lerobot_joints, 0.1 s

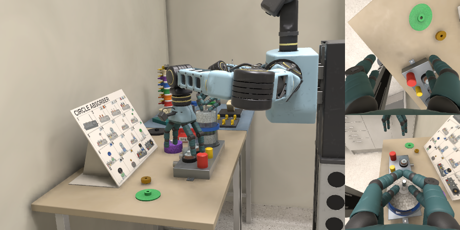R joints 40 69 -41 136 -73 51 -123, 363 -62 201, 9 83 -55, 99 -11 0, 0, tips 19 -5 131, 19 8 131, -19 20 131, -19 -14 131. L joints 125 81 -120 130 -83 90 16, 362 299 150, 0 -1 -100, 86 -52 0, 105, tips 19 60 131, 19 -61 131, -19 -60 131, -19 60 131. Torso joints 701. Base. Camera 69 1327 506, 29 -93 -23, -96 -29 -5
{"right_j1.pos": 39.8, "right_j2.pos": 69.0, "right_j3.pos": -40.9, "right_j4.pos": 135.7, "right_j5.pos": -73.3, "right_j6.pos": 51.2, "right_j7.pos": -122.9, "right_grip.pos": 0, "right_thumb_x.pos": 18.9, "right_thumb_y.pos": -5.4, "right_thumb_z.pos": 130.8, "right_index_x.pos": 18.6, "right_index_y.pos": 7.6, "right_index_z.pos": 130.6, "right_middle_x.pos": -18.6, "right_middle_y.pos": 19.7, "right_middle_z.pos": 131.0, "right_ring_x.pos": -18.6, "right_ring_y.pos": -13.7, "right_ring_z.pos": 131.3, "left_j1.pos": 124.8, "left_j2.pos": 81.4, "left_j3.pos": -119.8, "left_j4.pos": 129.7, "left_j5.pos": -83.0, "left_j6.pos": 90.2, "left_j7.pos": 15.8, "left_grip.pos": 94, "left_thumb_x.pos": 18.5, "left_thumb_y.pos": 60.2, "left_thumb_z.pos": 131.3, "left_index_x.pos": 18.6, "left_index_y.pos": -60.7, "left_index_z.pos": 131.4, "left_middle_x.pos": -18.6, "left_middle_y.pos": -60.0, "left_middle_z.pos": 130.9, "left_ring_x.pos": -18.6, "left_ring_y.pos": 60.1, "left_ring_z.pos": 131.4, "t1.pos": 700.9, "forward.pos": 0.0, "left.pos": 0.0, "turn_left.pos": 0.0}

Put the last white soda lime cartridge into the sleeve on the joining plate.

{"right_j1.pos": 39.7, "right_j2.pos": 69.1, "right_j3.pos": -40.9, "right_j4.pos": 135.8, "right_j5.pos": -73.3, "right_j6.pos": 51.0, "right_j7.pos": -123.0, "right_grip.pos": 0, "right_thumb_x.pos": 18.9, "right_thumb_y.pos": -4.4, "right_thumb_z.pos": 129.8, "right_index_x.pos": 18.6, "right_index_y.pos": 5.2, "right_index_z.pos": 129.1, "right_middle_x.pos": -18.6, "right_middle_y.pos": 13.4, "right_middle_z.pos": 129.3, "right_ring_x.pos": -18.6, "right_ring_y.pos": -8.6, "right_ring_z.pos": 128.9, "left_j1.pos": 124.8, "left_j2.pos": 81.4, "left_j3.pos": -119.8, "left_j4.pos": 129.8, "left_j5.pos": -83.0, "left_j6.pos": 90.2, "left_j7.pos": 15.8, "left_grip.pos": 93, "left_thumb_x.pos": 18.5, "left_thumb_y.pos": 60.0, "left_thumb_z.pos": 131.4, "left_index_x.pos": 18.6, "left_index_y.pos": -60.4, "left_index_z.pos": 131.5, "left_middle_x.pos": -18.6, "left_middle_y.pos": -60.1, "left_middle_z.pos": 130.8, "left_ring_x.pos": -18.6, "left_ring_y.pos": 60.4, "left_ring_z.pos": 131.4, "t1.pos": 700.9, "forward.pos": 0.0, "left.pos": 0.0, "turn_left.pos": 0.0}
